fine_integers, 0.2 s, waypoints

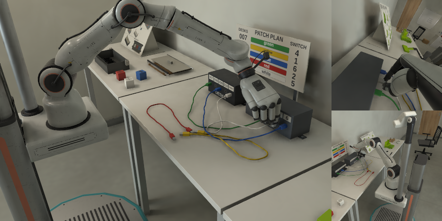R 735 -384 56, 24 -3 -97, -14 -99 -1, 0, tips 18 56 176, 23 79 179, 9 64 89, -14 60 80, -31 60 72. Base. Camera -31 -1128 663, 36 81 -47, 89 -44 -7
73532,-38359,5590,30996,-2199,3743,0,1779,5628,17602,2267,7877,17940,937,6410,8894,-1420,6009,8006,-3137,5956,7217,0,0,0

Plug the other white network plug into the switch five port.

74140,-38227,5811,30983,-2045,3906,0,2251,6653,17305,2489,6472,17487,937,6412,8862,-1439,6093,7965,-3089,5958,7199,-9,-1,-4
